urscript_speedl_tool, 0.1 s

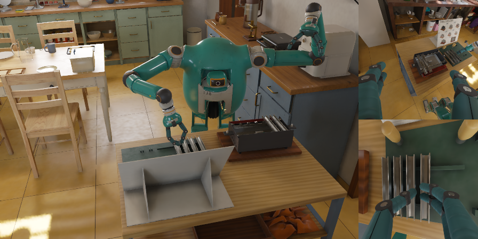R -23 866 1265, 27 94 -20, -94 22 -26, 6, tips 0 -12 145, 12 11 146, -12 11 146. L 598 510 1509, -31 65 -70, -95 -12 30, 126, tips 0 75 145, 12 -74 147, -12 -74 147. Base. Camera 940, -1 51 86, 100 3 0

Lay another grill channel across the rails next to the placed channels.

speedl(in_tool([-0.005, 0.052, 0.005, 0.00, 0.00, 0.00]), a=5) # right
rq_move(244) # right
set_thumb([0.000, 0.000, 0.000]) # right
set_index([0.000, 0.000, 0.000]) # right
set_middle([0.000, 0.000, 0.000]) # right
speedl(in_tool([0.000, 0.000, 0.000, 0.00, 0.00, 0.00]), a=5) # left
rq_move(0) # left
set_thumb([0.000, 0.000, 0.000]) # left
set_index([0.000, 0.000, 0.000]) # left
set_middle([0.000, 0.000, 0.000]) # left
set_base([0.000, 0.000, 0.00])
